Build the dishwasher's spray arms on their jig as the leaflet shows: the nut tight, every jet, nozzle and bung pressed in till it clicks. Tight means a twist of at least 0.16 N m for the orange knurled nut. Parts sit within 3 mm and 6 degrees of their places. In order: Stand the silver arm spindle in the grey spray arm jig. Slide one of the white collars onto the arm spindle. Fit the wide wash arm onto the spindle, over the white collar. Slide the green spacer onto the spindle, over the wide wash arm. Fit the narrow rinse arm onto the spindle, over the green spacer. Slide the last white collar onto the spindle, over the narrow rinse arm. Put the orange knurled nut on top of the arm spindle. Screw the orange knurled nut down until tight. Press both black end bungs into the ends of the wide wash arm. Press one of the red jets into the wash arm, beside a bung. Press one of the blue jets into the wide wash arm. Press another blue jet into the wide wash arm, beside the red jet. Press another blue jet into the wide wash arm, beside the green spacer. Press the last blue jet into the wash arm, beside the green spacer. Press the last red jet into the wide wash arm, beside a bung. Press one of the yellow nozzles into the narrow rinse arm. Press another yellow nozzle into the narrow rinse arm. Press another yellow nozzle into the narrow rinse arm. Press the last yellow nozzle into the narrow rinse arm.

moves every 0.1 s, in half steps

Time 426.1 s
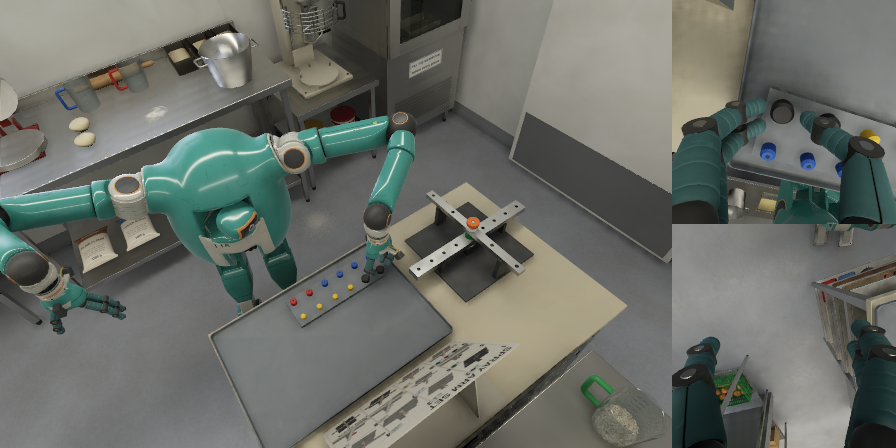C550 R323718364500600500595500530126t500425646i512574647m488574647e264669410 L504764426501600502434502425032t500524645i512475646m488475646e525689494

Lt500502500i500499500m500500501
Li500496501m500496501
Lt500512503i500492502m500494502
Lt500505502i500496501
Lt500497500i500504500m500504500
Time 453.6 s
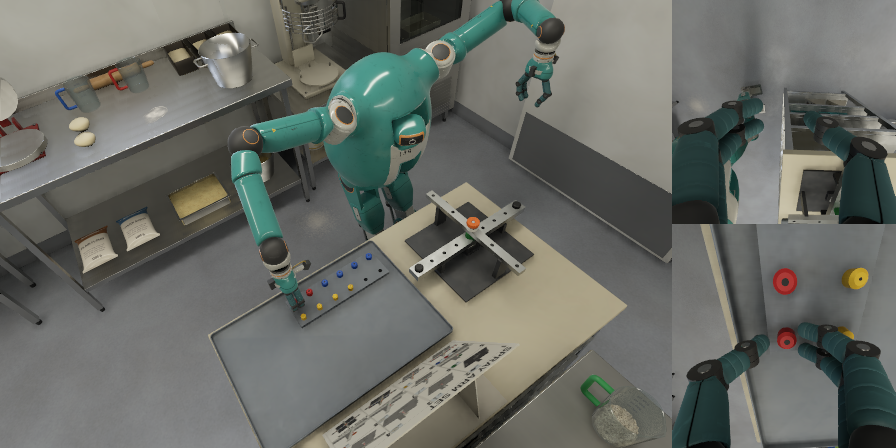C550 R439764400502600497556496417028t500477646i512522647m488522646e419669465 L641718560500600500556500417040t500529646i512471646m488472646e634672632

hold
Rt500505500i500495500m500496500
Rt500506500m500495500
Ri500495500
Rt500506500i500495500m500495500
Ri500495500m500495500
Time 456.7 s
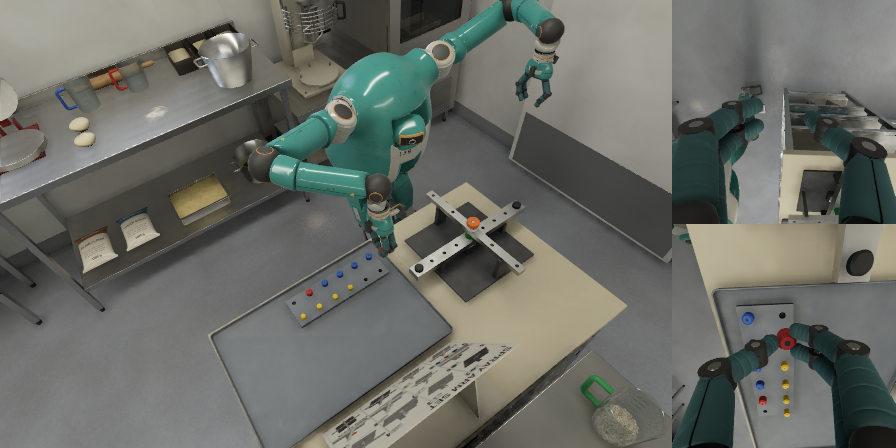C550 R510740428502600496556495417009t500487645i512513646m488514646e436675448 L641718560500600500556500417040t500529646i512471646m488472646e634672633

R598480537e579514454
R598480537500500498500e588518457
R600478539t500513495m500489496e596516462
R600480539i500488496e599510468
R600480537e602504477
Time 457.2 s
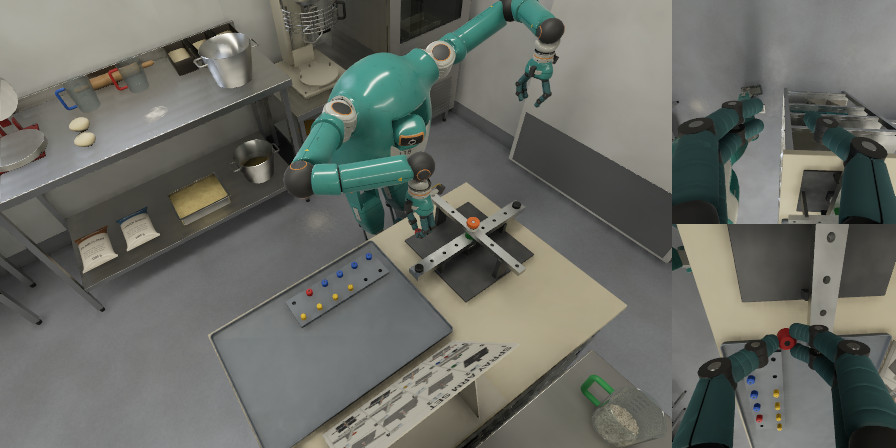C550 R537734438503600496556495417009t500487645i512513646m488514646e460679437 L641718560500600500556500417040t500529646i512471646m488472646e634672633

R600480539i500489496
R600480539498500498500
R600482539t500511495i500490496m500491496
R600488539t500510496i500491496m500492497
R600494539
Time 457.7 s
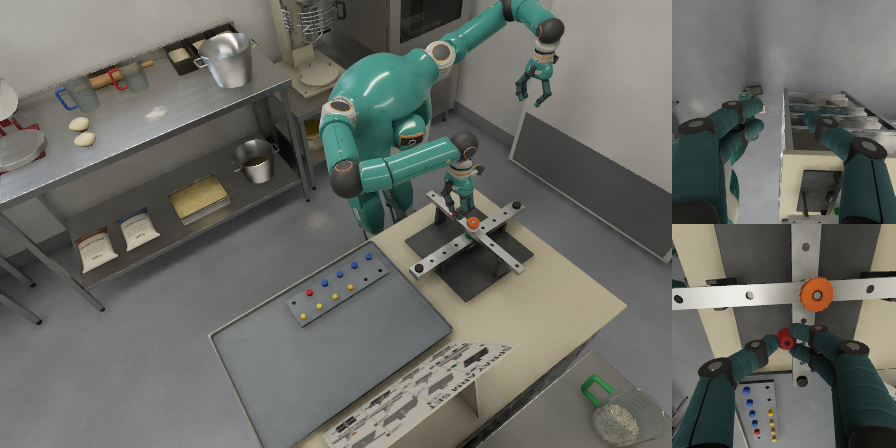C550 R564729449503600496556495417010t500487645i512513646m488514646e490680436 L641718560500600500556500417040t500529646i512471646m488472646e634672633

R600504539t500509496
R598514539e599502531
R596530537e592508534
R592540536
R588548536t500511495m500491496
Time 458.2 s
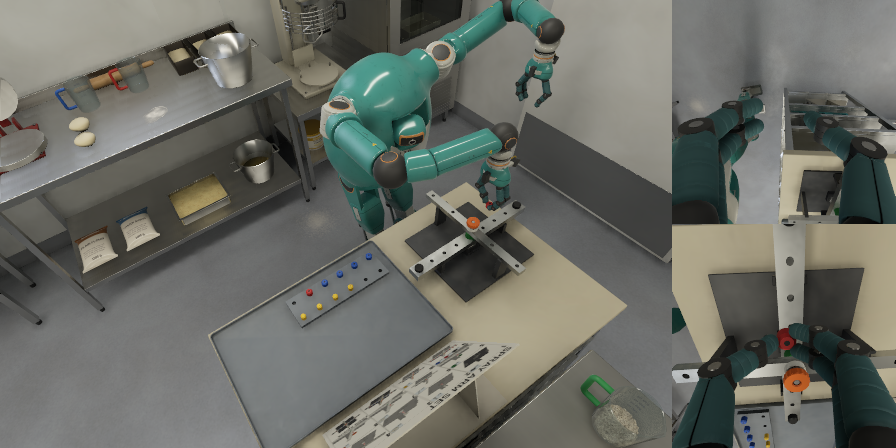C550 R591735460503600496556495417010t500486645i512513646m488514646e517683444 L641718560500600501556500417040t500529646i512471646m488472646e634672632

R586546533
R561548524t500512495i500490496
R534544515498498498500i500489496m500490496
R514528504t500513494
hold
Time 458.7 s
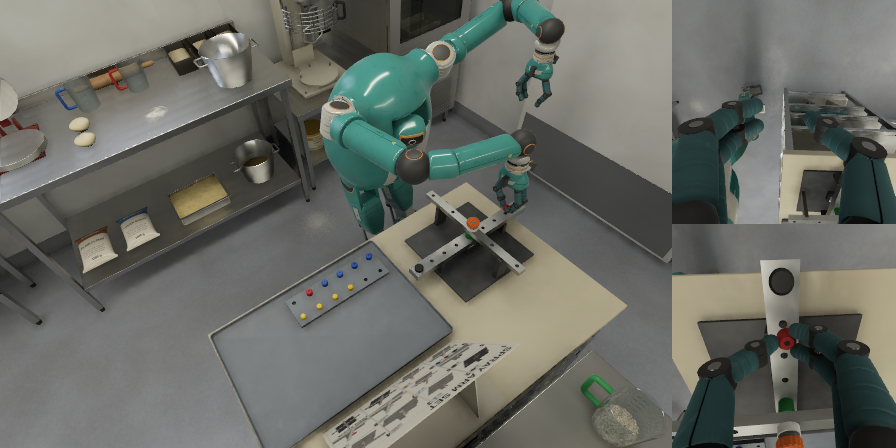C550 R605746466503600495556494418009t500487645i512513646m488514646e530689453 L641718560500600500556500417040t500529646i512471646m488472646e634672633

hold
hold
R503506504498500500500
R505512509496500501500
R503514508496500501500
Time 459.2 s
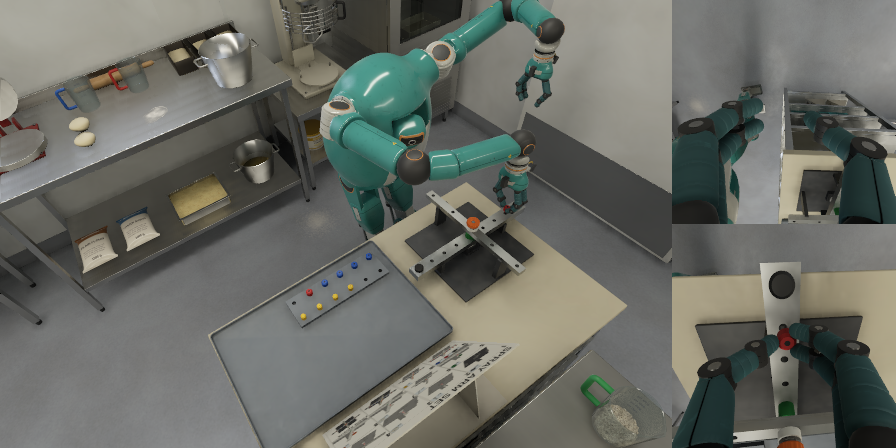C550 R606748467503600494556493418009t500487645i512513646m488514646e531690453 L641718560500600500556500417040t500529646i512471646m488472646e634672633

R501512504
R500510502
R500510500
R500508500
R500506500
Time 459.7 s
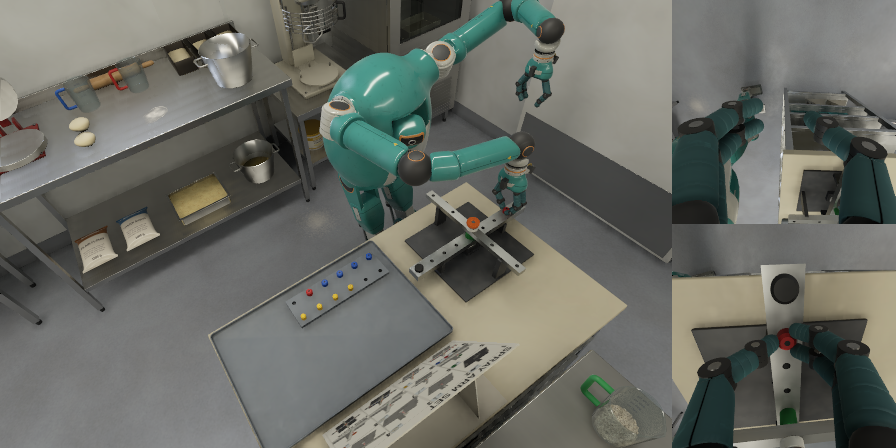C550 R606751467503600493556492418009t500487645i512513646m488514646e531691454 L641718560500600500556500417040t500529646i512471646m488472646e634672633

R500504500
hold
hold
hold
R500502500t500521490i500482492m500483493
R500504500t500528484i500476488m500477489
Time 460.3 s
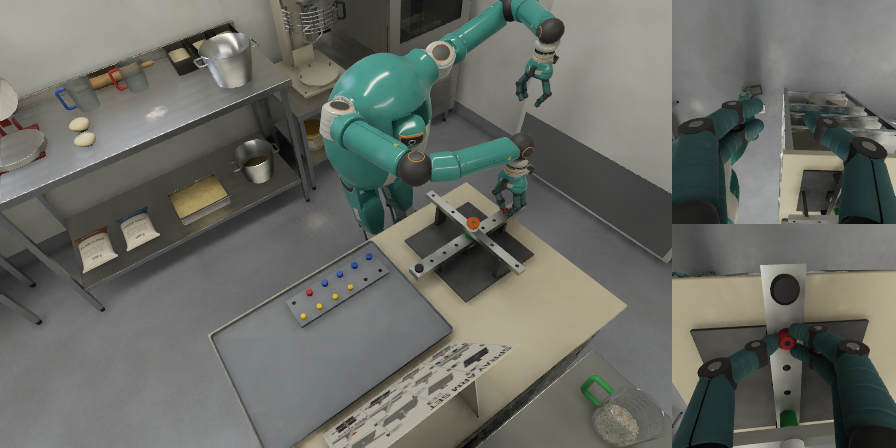C550 R606751467503600493556492418009t500487645i512513646m488513646e531691454 L641718560500600500556500417040t500529646i512471646m488472646e634672633

R500510500
R500512500
R500514500t500526485
R500518498
R500518498
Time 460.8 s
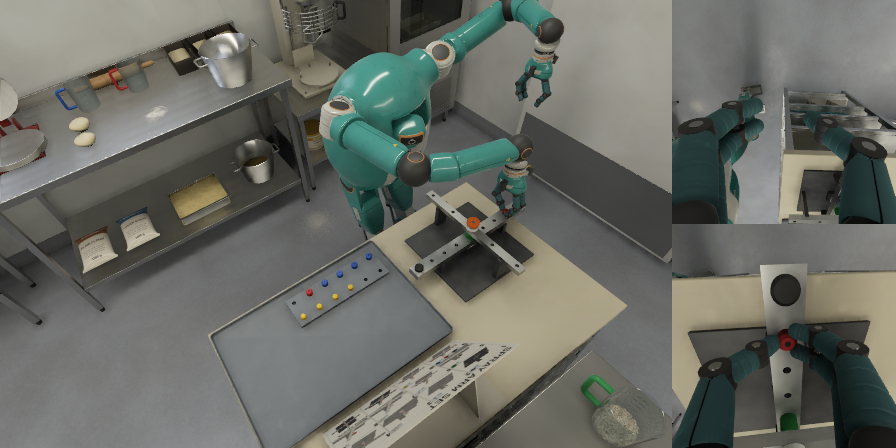C550 R606753467504600492556492418008t500488644i512512646m488513645e531692454 L641718560500600500556500417040t500529646i512471646m488472646e634672633

R500518498
R500518500
R500516500t500528483
R500508500
R500500498e500492500
R500494498t500529482i500476488m500477489
R500490500
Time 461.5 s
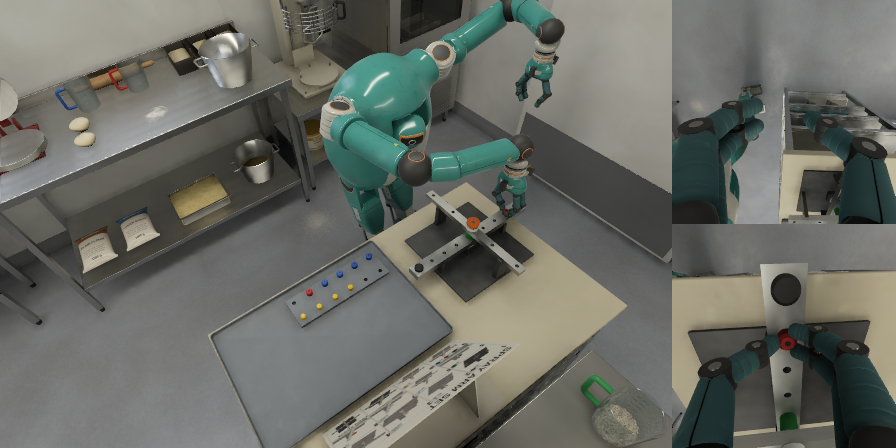C550 R606752467503600493556492418008t500488644i512512646m488513645e531691454 L642718560500600500556500417040t500529646i512471646m488472646e634672633

hold
Rt500529483
hold
hold
R500500500t500515493i500488495m500488496
R500504500t500500499i500499500m500499500
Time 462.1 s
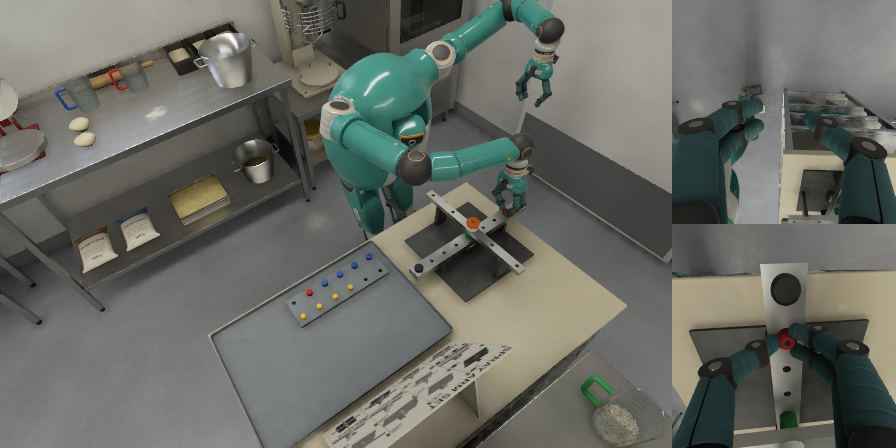C550 R606752467503600493556492418009t500487645i512513646m488514646e531691454 L641718560500600500556500417040t500529646i512471646m488472646e633672633

Rt500499500i500501500m500501500
Rt500498500i500502500m500503500
Rt500498500i500504500m500504500
R498498500t500494500i500507500m500506500
R492472497t500493500i500508500m500507500
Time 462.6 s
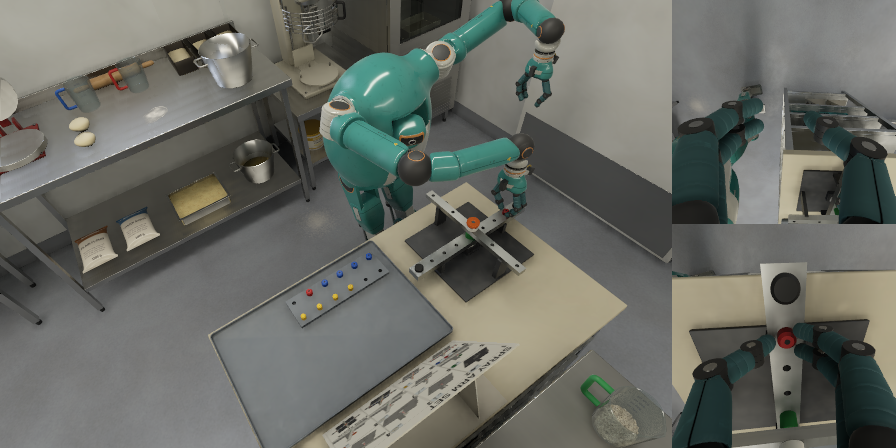C550 R606751467503600493556492418020t500482645i512518646m488519646e531691454 L641718560500600500556500417040t500529646i512471646m488472646e634672633

R481446493i500505500m500504500
R456436484
R429440475
R415446469
R409456468e417472459
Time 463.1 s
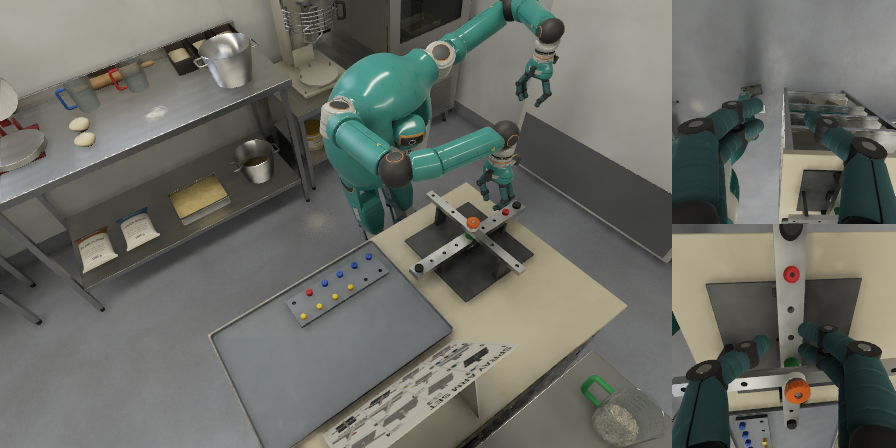C550 R589735461504600492556491418027t500478645i512522646m488522646e518683445 L641718560500600500556500417040t500529646i512471646m488472646e634672633

R405468468502502502500e410476462
R404478465
R400492465504500502500
R400498463
R400508463
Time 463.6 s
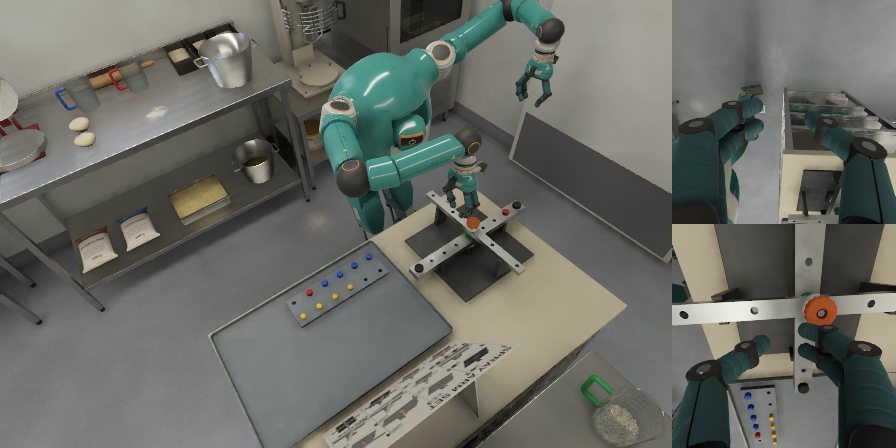C550 R562731451504600494556493417027t500478645i512522646m488522646e491680436 L641718560500600500556500417040t500529646i512471646m488472646e634672633

R402512465
R401518467
R404522465502500502500
R402524465e393490516
R404524465
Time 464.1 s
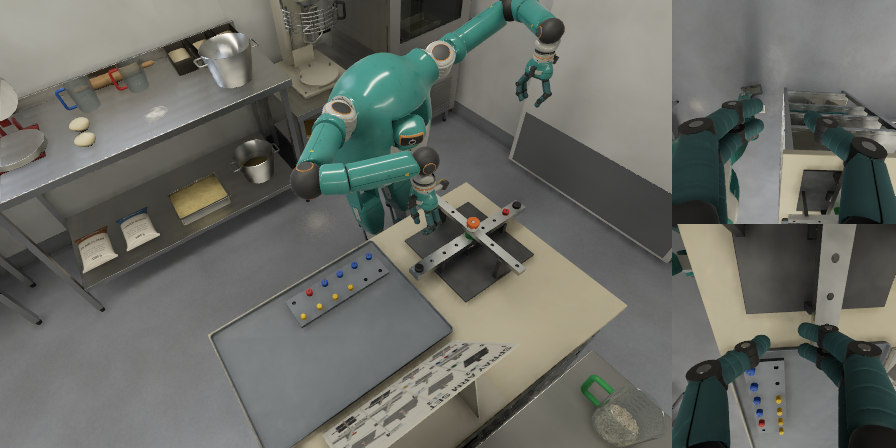C550 R535737441503600494556493417027t500478645i512522646m488522646e461680437 L641718560500600500556500417040t500529646i512471646m488472646e633672633

R404524465502500500500
R404524465
R402522465
R402522465502500502500
R404522465
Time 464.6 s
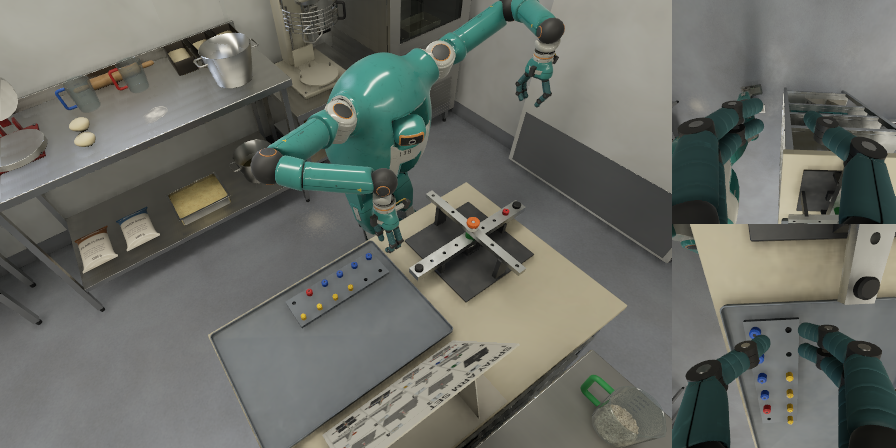C550 R508743432503600495556495417027t500478645i512522646m488522646e436676448 L641718560500600500556500417040t500529646i512471646m488472646e633672633

R404524465
R401524467502502500500
R401524467
R404522465
R404522465
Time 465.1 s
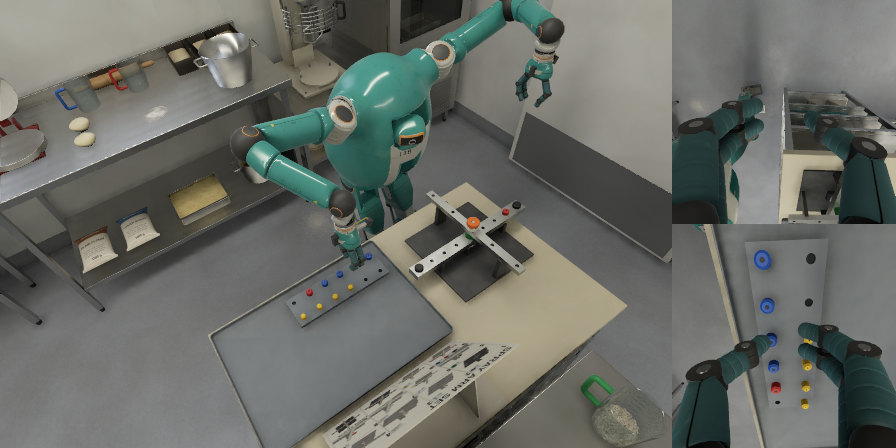C550 R481749422502600496555495417027t500478645i512522646m488522646e421668463 L641718560500600500556500417040t500529646i512471646m488472646e634672633

R404522465502500500500
R409524468
R429526475
R452524482
R479514491
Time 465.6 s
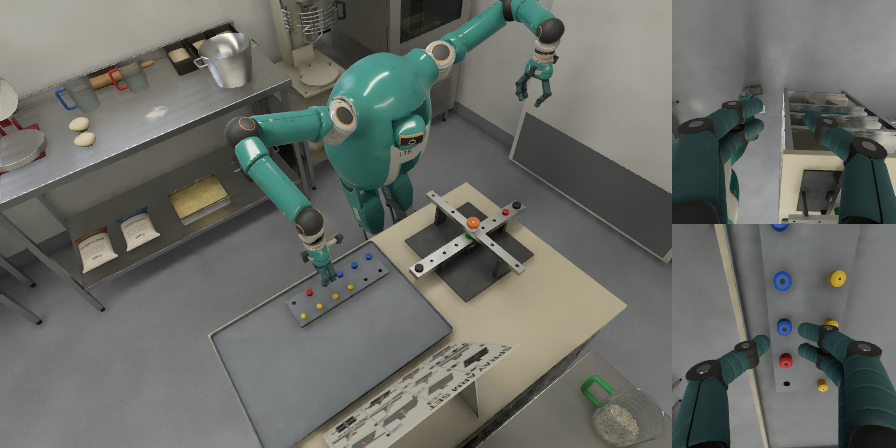C550 R462756415503600497555496417027t500478645i512522646m488522646e418664469 L641718560500600500556500417040t500529646i512471646m488472646e634672633

R494504499
R500500500
hold
R500504500
R502520500
R504538501
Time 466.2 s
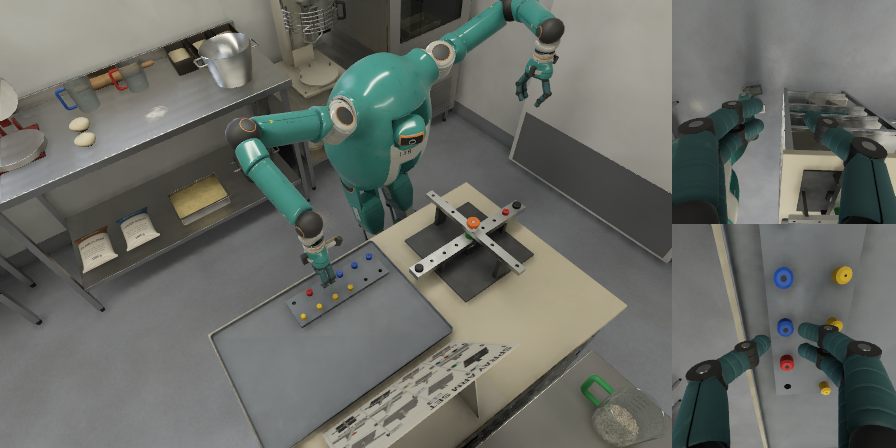C550 R462759415502600497555496417027t500478645i512522646m488522646e418665468 L641718560500600500556500417040t500529646i512471646m488472646e634672633

R504540501
R500530500
R500516500
hold
hold
Rt500503500i500496500m500497500
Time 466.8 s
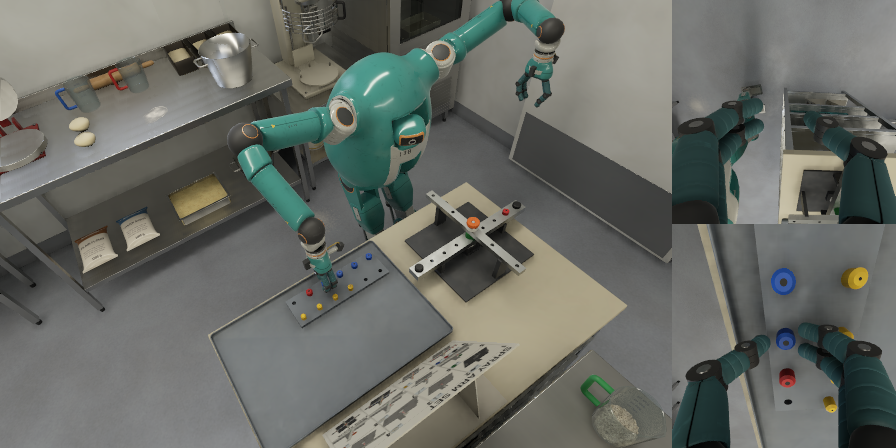C550 R462765415502600497555496417027t500478645i512522646m488522646e419667466 L641718560500600500556500417040t500529646i512471646m488472646e634672633

Rt500509500m500491500
Rt500504500i500495500m500496500
Rt500504500i500495500m500496500
Rt500503500i500495500m500496500
Rt500501500i500498500m500499500
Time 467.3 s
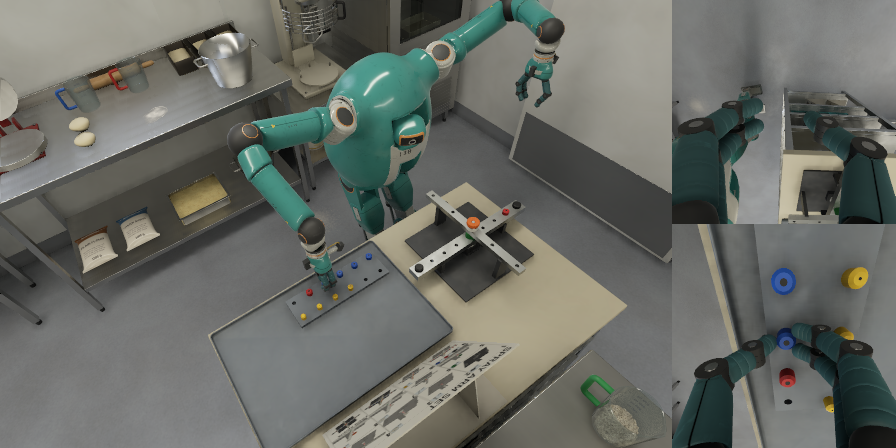C550 R462765415502600497555496417014t500484645i512515647m488515646e419667466 L641718560500600500556500417040t500529646i512471646m488472646e634672633

Rt500506498i500495498m500495498
Rt500515493i500489495m500489495
Rt500523488i500483492m500483492
Ri500483493m500483493
Ri500483493m500483493
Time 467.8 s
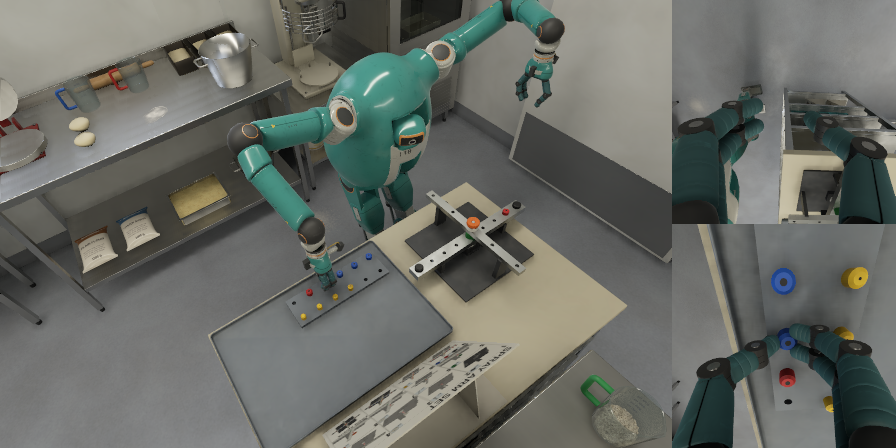C550 R462765415502600497555496417008t500488643i512513645m488513645e419667466 L641718560500600500556500417040t500529646i512471646m488472646e634672633

hold
hold
R504470501
R512442504e490492519
R543438508
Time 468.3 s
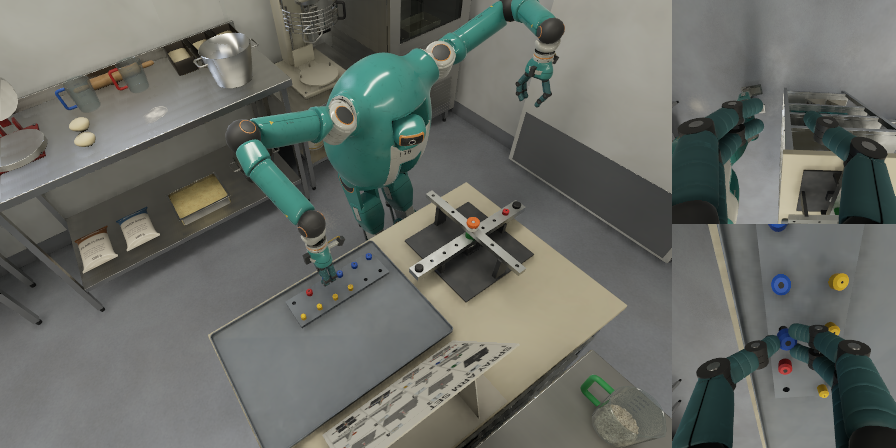C550 R465756416502600497555496417008t500488643i512513645m488513645e418666468 L641718560500600500556500417040t500529646i512471646m488472646e634672633

R575452514
R595466516500500500500
R601476517
R603478517
R603478517498500500500
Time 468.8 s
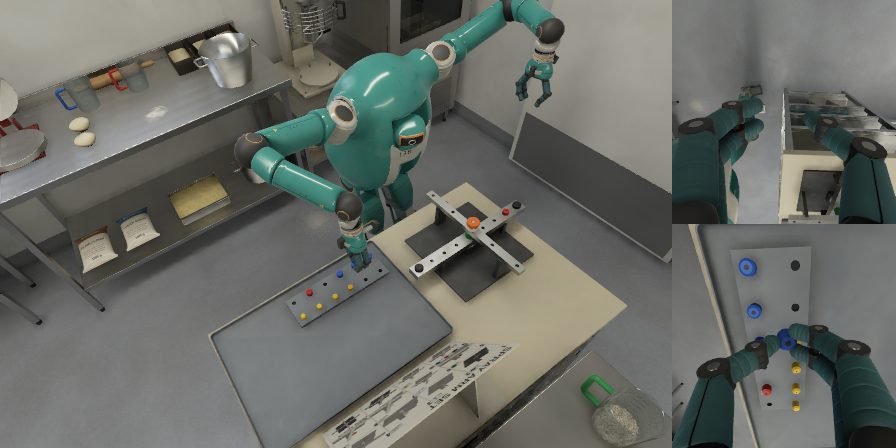C550 R491748420502600496555496417008t500488643i512513645m488513645e424670459 L641718560500600500556500417040t500529646i512471646m488472646e634672633

R603480517
R603480517
R605480518
R603480517500500498500e577518451
R603482517e582516456
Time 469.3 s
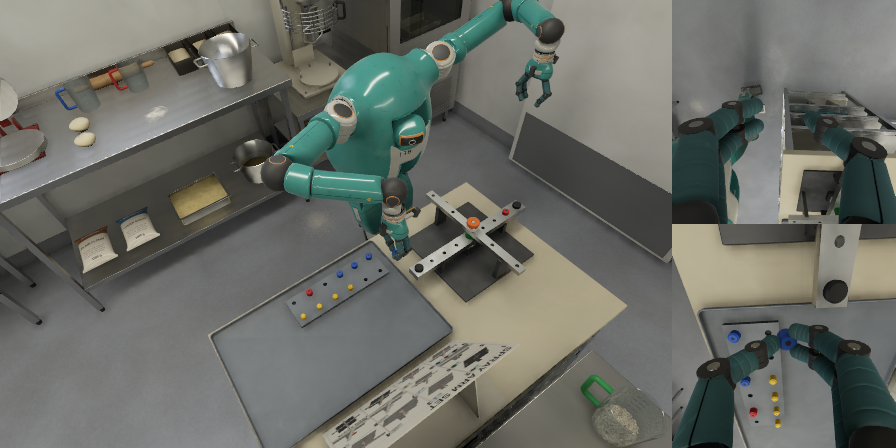C550 R519742425503600496555495417008t500488643i512513645m488513645e442678444 L641718560501600500556500417040t500529646i512471646m488472646e634672633

R603482517e590518459
R603486517498500500500e597520464
R603486517e594512474
R597498516
R583520515
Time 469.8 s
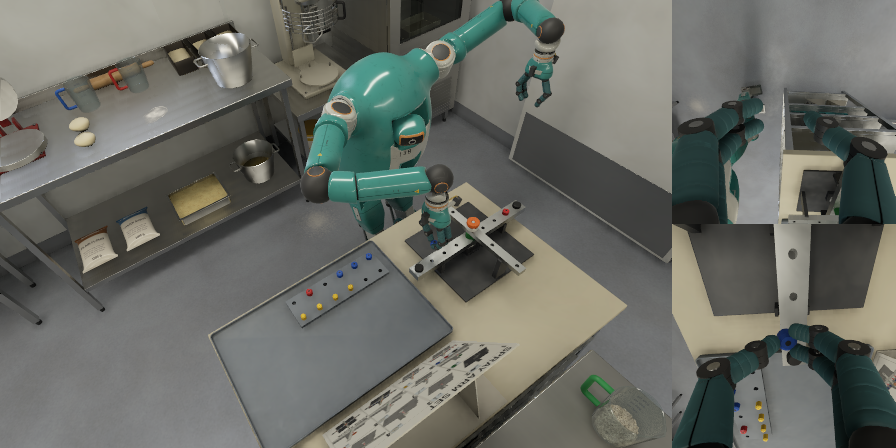C550 R547740430503600495555495417008t500488643i512513645m488513645e468683435 L641718560500600500556500417040t500529646i512471646m488472646e634672633

R551538511
R520544503t500519491m500482492
R502530500
hold
R500502502
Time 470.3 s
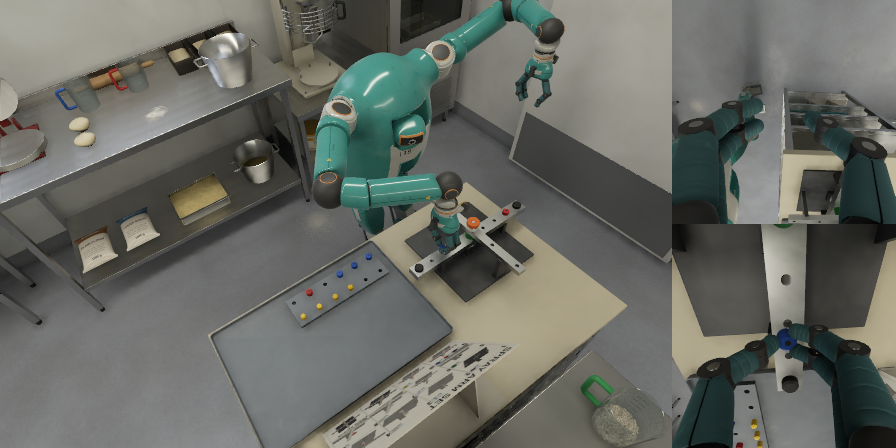C550 R551747431503600495555494417008t500488644i512513645m488513645e475687434 L641718560500600500556500417040t500529646i512471646m488472646e634672633

hold
R500500500
hold
hold
R500498498
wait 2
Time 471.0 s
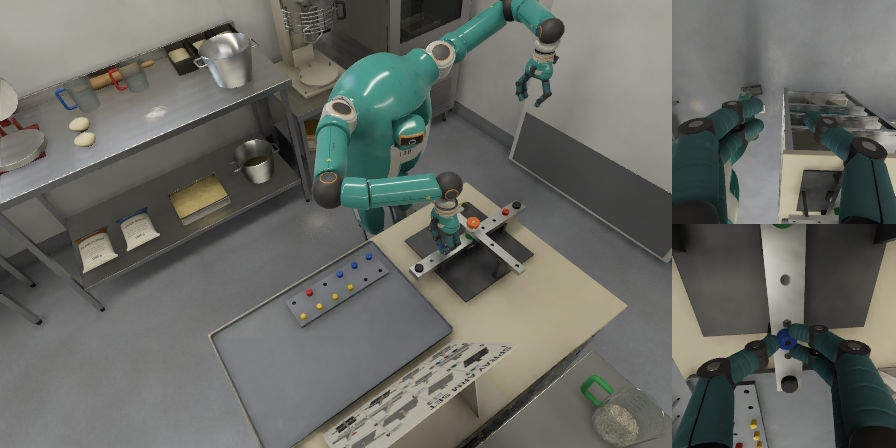C550 R552747431503600495555494417008t500488644i512513645m488513645e474687434 L641718560500600500556500417040t500529646i512471646m488472646e634672633

Rt500518491i500485494m500483493
hold
R502502502497500496500
R508508503489500491500
R510510503489500489500
R506510503493500493500
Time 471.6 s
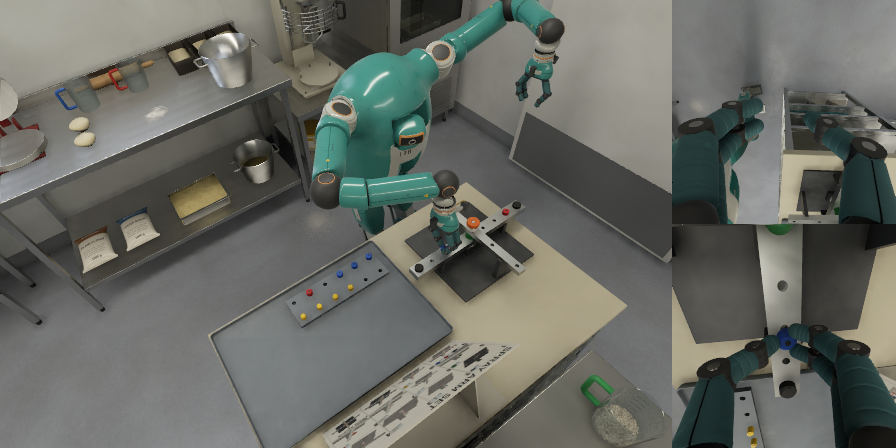C550 R553748431509599490555487417008t500488644i512513646m488513646e473688434 L641718560500600500556500417040t500529646i512471646m488472646e634672633

R502508500497500496500t500517492i500486494m500484493
R502510498
R500508500
R500508500
R500506500m500485493
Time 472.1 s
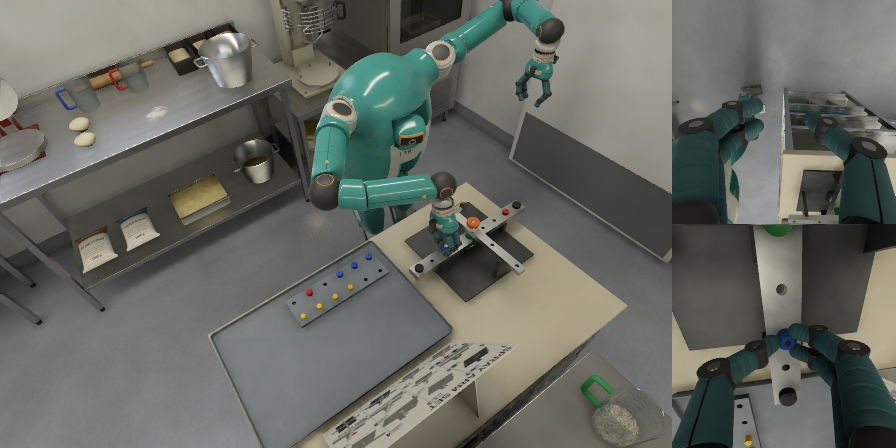C550 R553751431511599489554484418008t500488644i512513646m488513646e472689434 L641718560500600500556500417040t500529646i512471646m488472646e634672633

Rt500516492
hold
hold
R500502500t500525486i500480490m500478489
R500506500t500527484i500478489m500476488
R500510500m500476487
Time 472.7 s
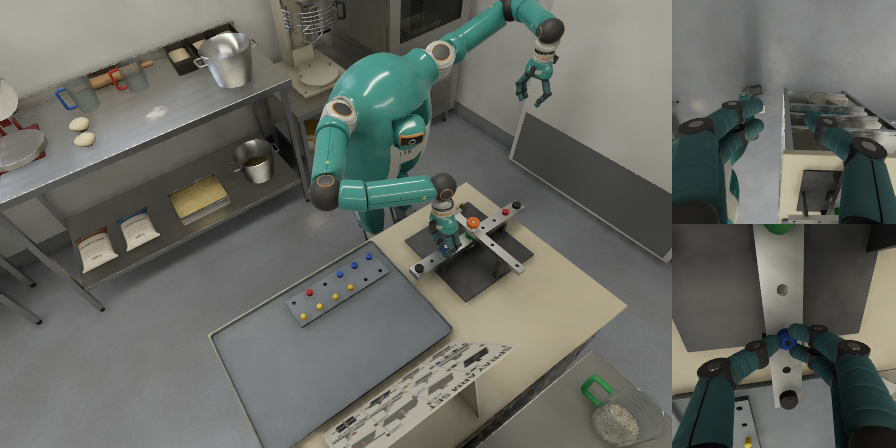C550 R553752431511599488554485418007t500488643i512512645m488513646e472689434 L641718560500600500556500417040t500529646i512471646m488472646e634672633

R500512500
R500514500i500478489
R500518500
R500518500
R500518500
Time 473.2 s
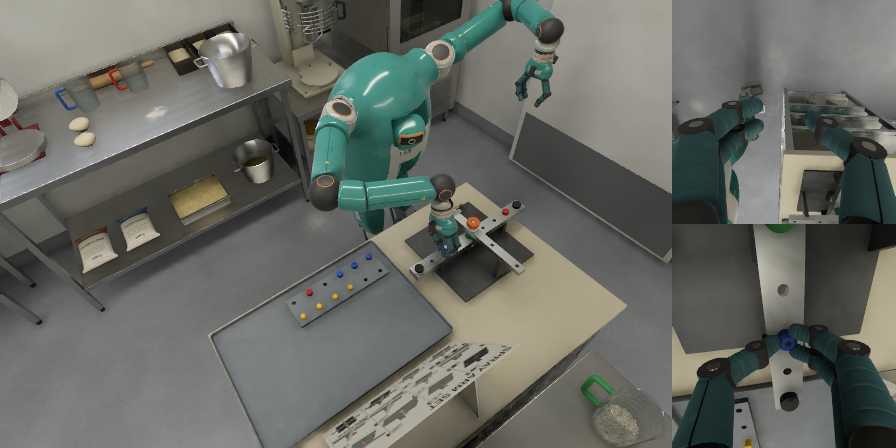C550 R553753432511599488554484418007t500488643i512512645m488513645e472690434 L641718560500600500556500417040t500529646i512471646m488472646e634672633

hold
Rt500527484m500477489
R500508498
R500500498
R500494498
R500492500
R502492500
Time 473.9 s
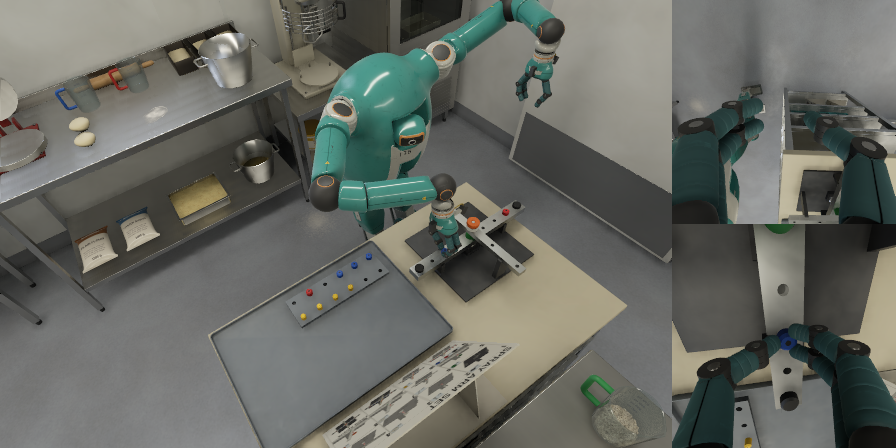C550 R553752431511599489554485418007t500488643i512512645m488513645e472690434 L642718560500600500556500417040t500529646i512471646m488472646e634672633

hold
hold
R500496500
Rt500524486i500481491m500480491
R500500500t500511495i500492497m500491497
R500504500t500499500i500501500m500501500
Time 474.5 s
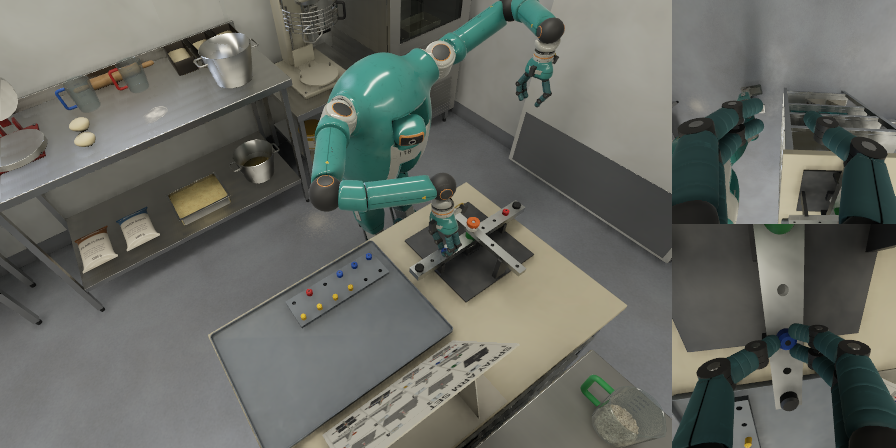C550 R553752431511599488554484418008t500487644i512513646m488513646e472689434 L641718560500600500556500417040t500529646i512471646m488472646e633672633

Rt500498500i500502500m500502500
Rt500498500i500503500m500503500
Rt500497500i500504500m500504500
R500500500t500494500i500506500m500506500
R500478500t500494501i500505501m500506501
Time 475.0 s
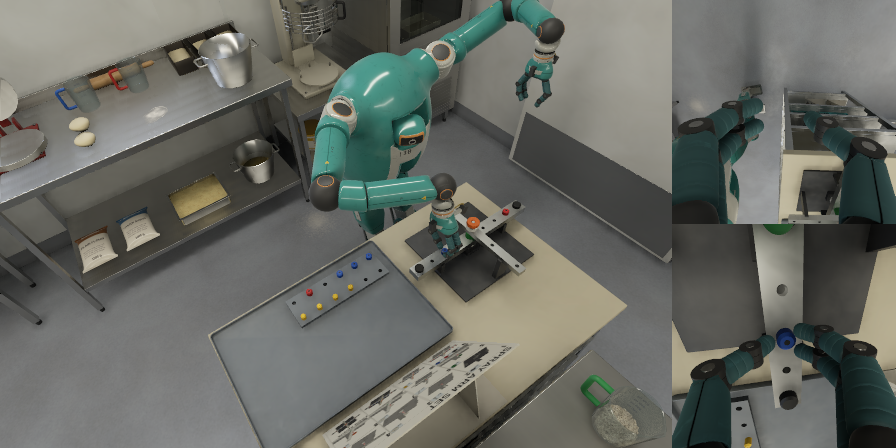C550 R553751431511599489554485418020t500481644i512518646m488519646e472690434 L641718560500600500556500417040t500529646i512471646m488472646e634672633

R498450500i500504501
R472442500500500502500t500497501e475464505
R441454501502500502500
R417480499504500502500
R404506498505500505500
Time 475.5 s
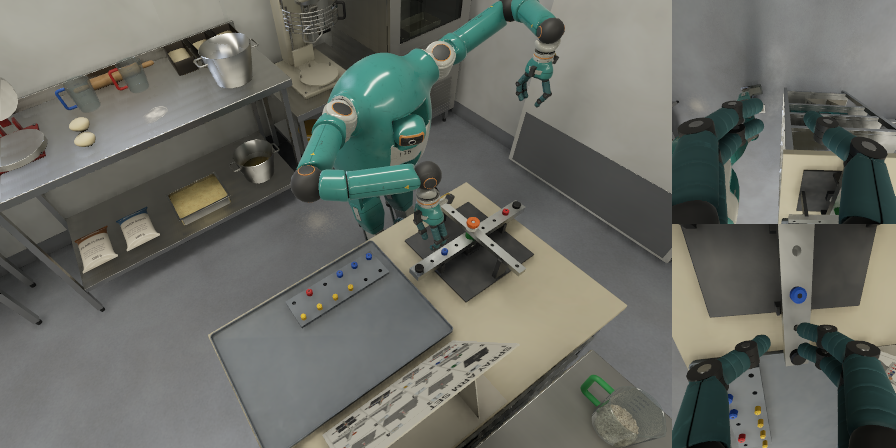C550 R540741431509599490555486417026t500478645i512521647m488522647e461682436 L641718560500600500556500417040t500529646i512471646m488472646e634672633

R397522499505500505500
R399524499503500504500
R399524499503500504500
R399524499505500505500
R399524499505500505500
